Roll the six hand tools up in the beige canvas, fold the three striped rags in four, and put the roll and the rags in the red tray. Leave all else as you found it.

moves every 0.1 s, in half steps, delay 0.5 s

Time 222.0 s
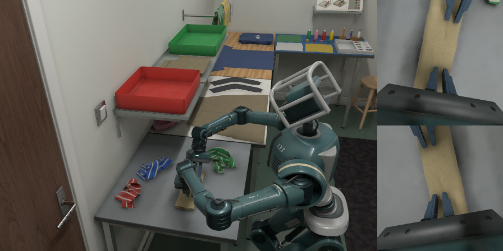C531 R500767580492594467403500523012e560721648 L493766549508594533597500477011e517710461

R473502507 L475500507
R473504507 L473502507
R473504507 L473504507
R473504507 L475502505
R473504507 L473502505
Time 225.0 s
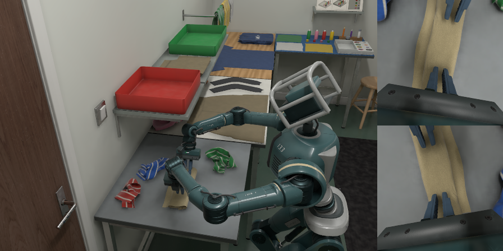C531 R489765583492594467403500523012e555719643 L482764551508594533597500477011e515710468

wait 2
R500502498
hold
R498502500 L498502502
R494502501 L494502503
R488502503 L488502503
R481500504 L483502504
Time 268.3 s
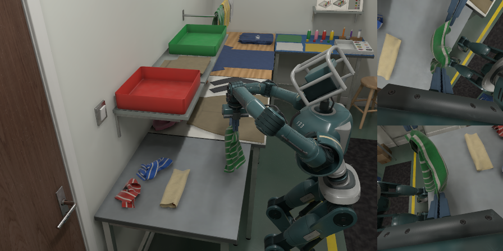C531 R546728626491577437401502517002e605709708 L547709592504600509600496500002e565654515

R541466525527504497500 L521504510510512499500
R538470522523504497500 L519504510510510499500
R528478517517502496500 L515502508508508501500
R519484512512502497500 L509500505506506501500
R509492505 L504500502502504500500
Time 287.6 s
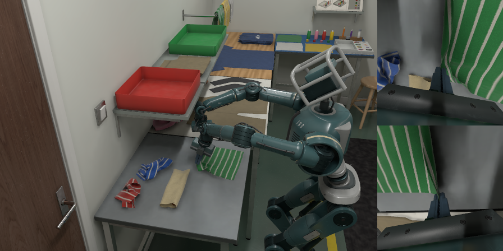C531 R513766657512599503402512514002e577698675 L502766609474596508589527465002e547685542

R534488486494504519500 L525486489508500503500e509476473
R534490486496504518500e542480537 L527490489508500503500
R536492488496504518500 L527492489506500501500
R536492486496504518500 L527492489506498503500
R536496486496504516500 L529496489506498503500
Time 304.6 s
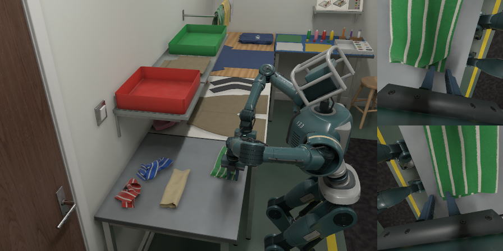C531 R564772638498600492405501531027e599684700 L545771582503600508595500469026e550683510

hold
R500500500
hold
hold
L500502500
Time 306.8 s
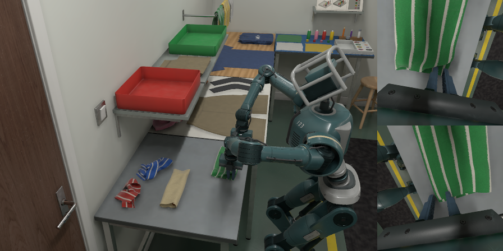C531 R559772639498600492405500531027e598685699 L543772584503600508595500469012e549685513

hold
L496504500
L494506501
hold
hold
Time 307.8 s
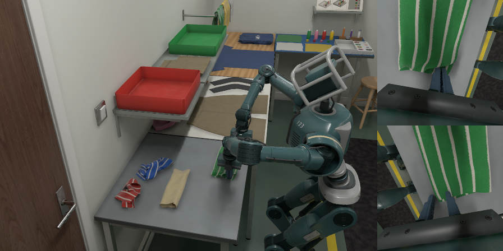C531 R559772639498600492405500531027e598685700 L541772585502600508595500469003e549685513

hold
L500500498
L500500498500500500510
L500496496500500500507
L501492494500500500527
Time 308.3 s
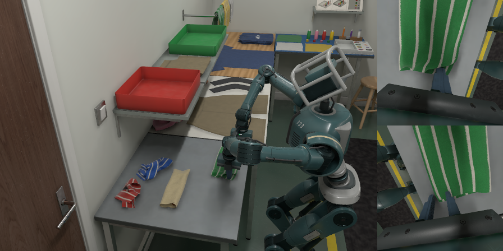C531 R559772639498600492405500531027e598685700 L541772585503600509595500469000e549685513

L501494492500500502500
L501498490501500506532
L496500496
L494500501
L495502505
L498502504
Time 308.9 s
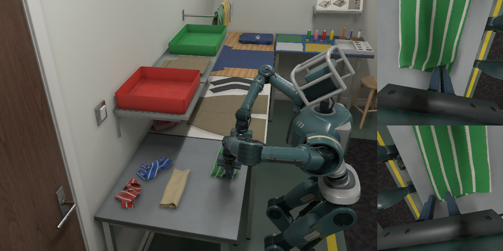C531 R559772639498600492405500531027e598685700 L541771584503600509595500469010e549685512

L498500502
hold
hold
hold
L500502500
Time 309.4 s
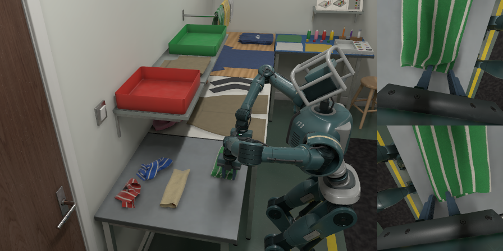C531 R559772639498600492405500531027e598685700 L540771584500600509595503469037e549684511

L500504500
L500506502
L500506502
L500506500
L500506500
L500506500500500502494
L498506500
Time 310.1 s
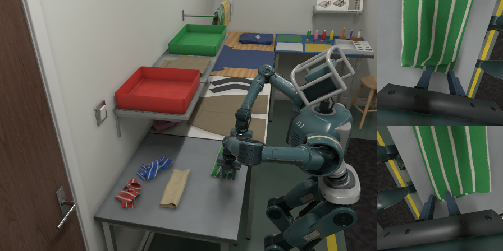C531 R559772639498600492405500531027e598685700 L540772584500600509595503469037e549684512

L496506502500500500490
L494506501500500500497
L494506501502500500497
L494504501
L494506499500500502496
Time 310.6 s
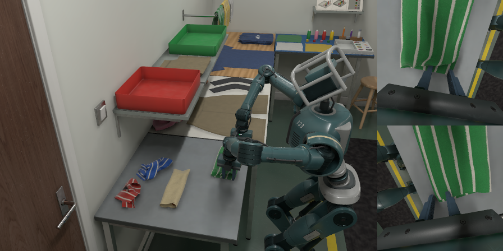C531 R559772639498600492405500531027e598685700 L540772584500600509595503469032e549685512

L494506501
L494506501500500502495
L494506501
L494506499500500500495
L494506499
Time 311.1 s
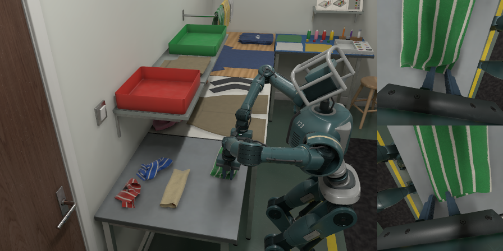C531 R559772639498600492405500531027e598685700 L539772584500600509595503469020e549685512

L494506499500500500497
L494506501
L494506501500500502497
L494506501
L494506499
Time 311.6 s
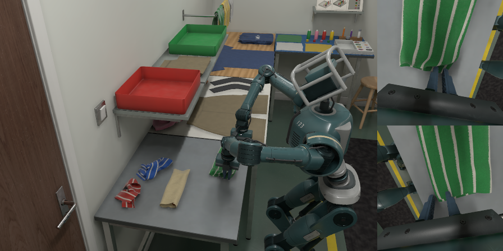C531 R559772639498600492405500531027e598685700 L538772585500600509595503468011e549685513

L494506499
hold
hold
L498506500
hold
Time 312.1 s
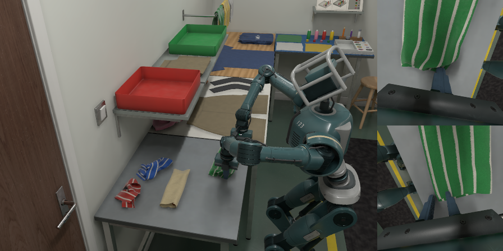C531 R559772639498600492405500531027e598685700 L537772585499600509595503468000e548686513

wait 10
L502506498
L506506497
L511506493
L515506492
L517506490
L519506490500500498500
L519506490
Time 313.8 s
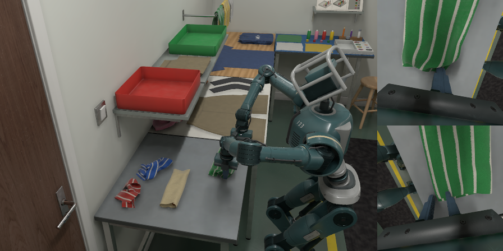C531 R559772639498600492405500531027e598685700 L536772585499600509595504468000e548686514

L519506490
L519506490
L521506490
L519504490
L517500490496500500500
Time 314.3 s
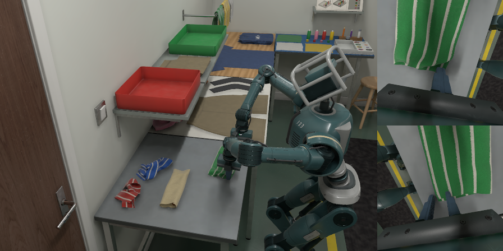C531 R559772639498600492405500531027e598685700 L540772584499600509595504468000e549685512

L511496493490500499500
L504490498488500499500
L500488502490498499500
L500492502494498499500
L498496500496500500500
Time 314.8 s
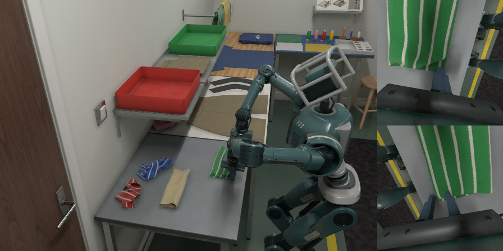C531 R559772639498600492405500531027e598685700 L545772581499600509595503468000e550684509

hold
hold
hold
L498500502500500500511
L494500503500500500531
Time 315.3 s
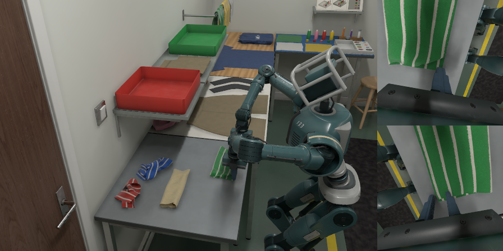C531 R559772639498600492405500531027e598685700 L546770581500600501595500469000e549682513

L489498505
L487498507500500500530
L489498505
L492500503
hold
hold
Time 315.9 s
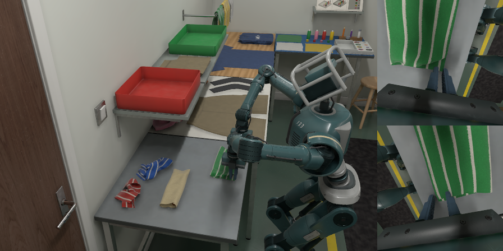C531 R559772639498600492405500531027e598685700 L545770581500600500595500469015e549682514

hold
L498502500
L496504498
L495506495500502502500
L493506495
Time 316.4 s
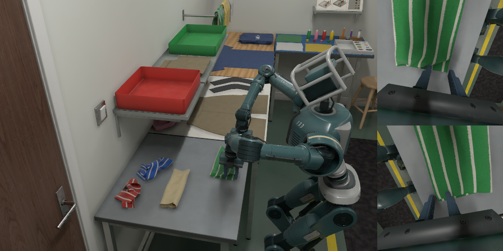C531 R559772639498600492405500531027e598685700 L542770582500600500595500469040e549683515

L492506501
L493504507
L497502512
L497500512
L497500510
L497500506
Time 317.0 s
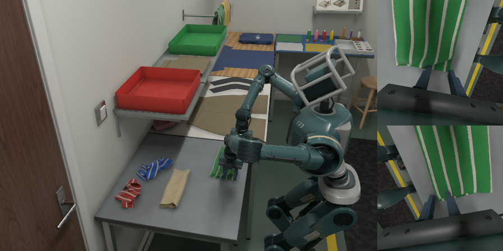C531 R559772639498600492405500531027e598685700 L541771582499600500595501468040e549683514

hold
hold
hold
L500502500
L500504500
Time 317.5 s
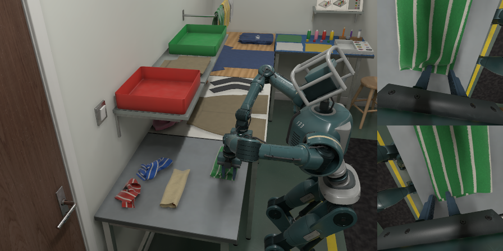C531 R559772639498600492405500531027e598685700 L540771584499600500595501468040e548684517

L500506500
L500508500
L500508500
L500508500
hold
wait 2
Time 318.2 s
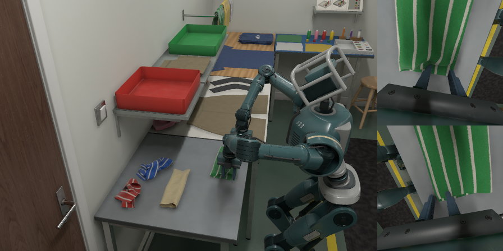C531 R559772639498600492405500531027e598685700 L540772585499600500595501468040e548684517

hold
L500508500498498500493
L498508500
L496506502
L498506500500500498497
L496508500500500498492
hold
L498508500498500500497
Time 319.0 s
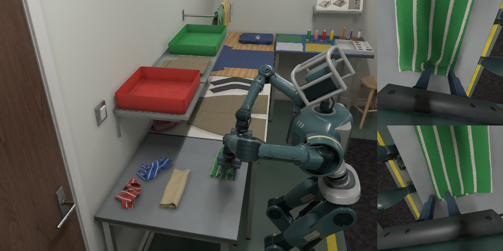C531 R559772639498600492405500531027e598685700 L540772585499600500595501468036e548685518

hold
L498508500500500500496
L496508500
L496506500498500498495
hold
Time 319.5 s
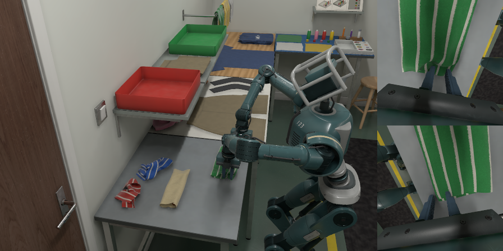C531 R559772639498600492405500531027e598685700 L539772585499600500595501469023e548685518

L498508500498500500496
L496508500500500500500
L496508500500500498497
L496508502
L498508500498500500497
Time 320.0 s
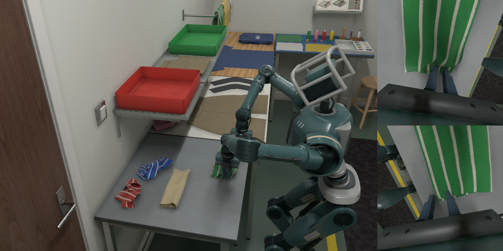C531 R559772639498600492405500531027e598685700 L538772585499600500595501469014e548685518

L496508500
L496506500
hold
L496508502
hold
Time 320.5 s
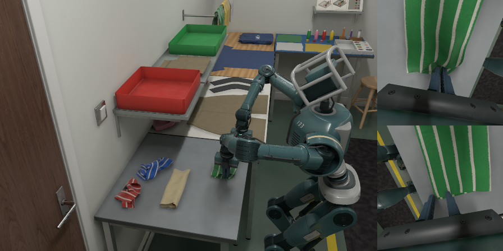C531 R559772639498600492405500531027e598685700 L537772586499600500595501469002e547685518

hold
L500506498
hold
hold
L500508500
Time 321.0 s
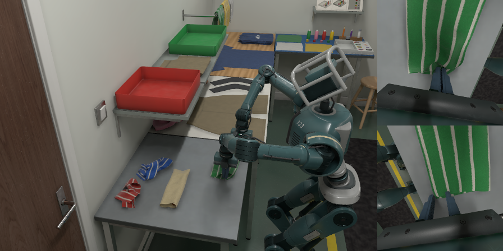C531 R559772639498600492405500531027e598685700 L536772586499600500595501469002e547686519

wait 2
R500492502496500502500 L502496500
R500480504492500503500 L504484498
R499468506487500505500 L506468501
R501462508483500506503 L508456501500502498500
R501460510479500508500 L508446501
R497460510475500509500 L508440501
R493466509473500509500 L506440501496498500500
R493476507473500509500 L502440502494496501500
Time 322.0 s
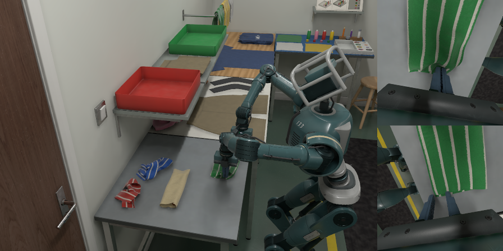C531 R559769640496599488405500531027e601685702 L536770586499600500595501469002e548685519

R491480507471500509500 L498438504492494501500e513464512
R491480507471500509500 L498438502492492501500e515462514
R491480509473500509500 L496440502492492501500
R489478509473500509500 L494440501492494503500
R491480507473500509500 L494440501490494503500
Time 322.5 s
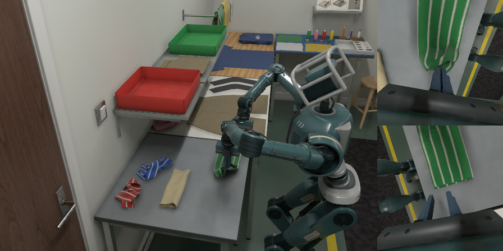C531 R559759642488593466405500531030e615688711 L538755586500600498595500469002e550678516

R491480507473500509500 L496440502490494503500
R489480507473500509500 L496440502492494501500
R488482503473500509500 L492440499492494501500
R485486492473500509500 L489440495490492503500
R482492484471500509500 L487442490488490503500e516472520
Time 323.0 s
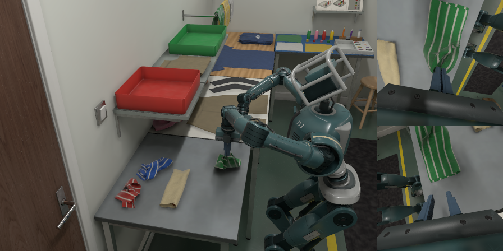C531 R556753645481580443405500531030e627695717 L537738586498599490597500475002e554669519

R478496477471500509500 L485442488488492501500e516474520
R477496473473500509500 L483442488488492501500e514478520
R477496471475500509500 L483444488490492503500
R477498473473502509500 L483444488490490503500
R479498475475502507500 L485448488490492501500e519478524
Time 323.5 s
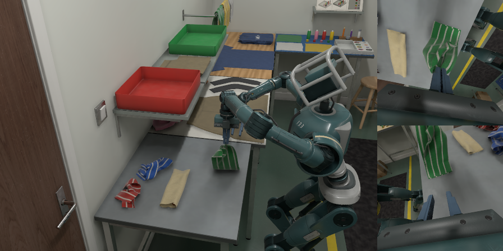C531 R553748644475560424405499531030e633702719 L535721586497598481598500482002e557662524

R480498478477500507500e479526493 L485452488490492501500e523472527
R486496482481500506500 L489464491492494501500e518480520
R489498487487500505500 L493476495
R495500493 L496488498498498500500
hold
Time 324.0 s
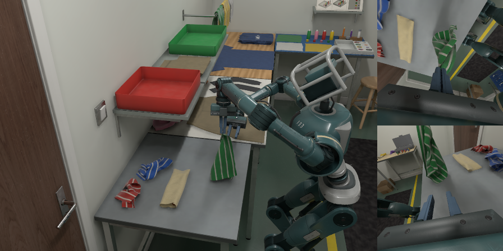C531 R546747637470536412405500532030e629709718 L530705583498596471600499490002e561656529

hold
hold
hold
hold
hold
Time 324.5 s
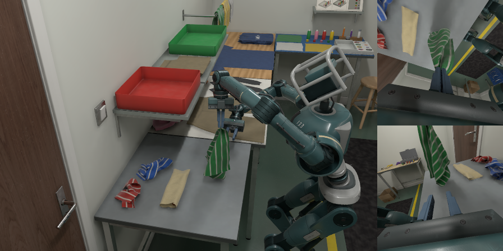C531 R543747634469524408405499531030e625714717 L528698581499594466600499494002e565652534

hold
hold
hold
hold
hold
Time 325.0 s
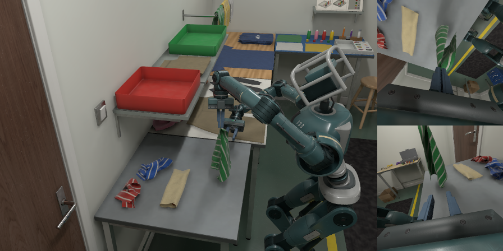C531 R543747634469524408405499532030e625714717 L528698581499594466600499494002e564652534

hold
hold
hold
hold
hold
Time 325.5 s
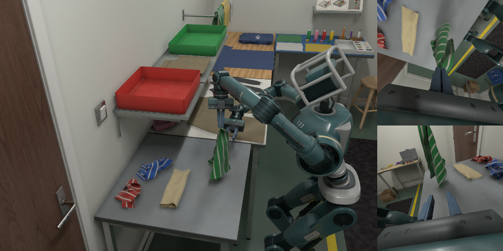C531 R543747634469524408405499532030e625714717 L528698581499594466600499494002e564652534

hold
hold
hold
hold
hold
